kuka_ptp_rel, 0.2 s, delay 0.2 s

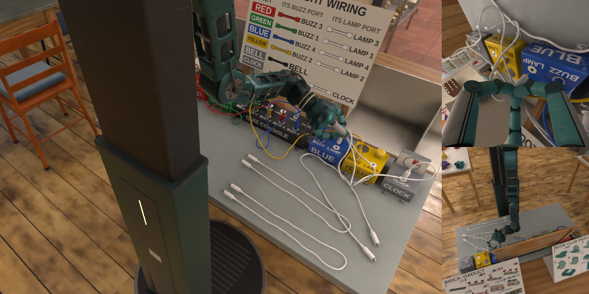R joints 14 1 73 -74 -76 -35, 404 -262 99, 39 -60 -69, 57 75 -33, 1, tips 0 -10 137, 5 3 134, -9 5 138. Torso joints 808. Base. Camera -417 -411 781, 57 43 -70, 60 -80 1

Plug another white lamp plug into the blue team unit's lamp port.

PTP_REL {A1 -0.02, A2 0.18, A3 -0.55, A4 -0.09, A5 0.08, A6 0.36}
GRIP(0.8)
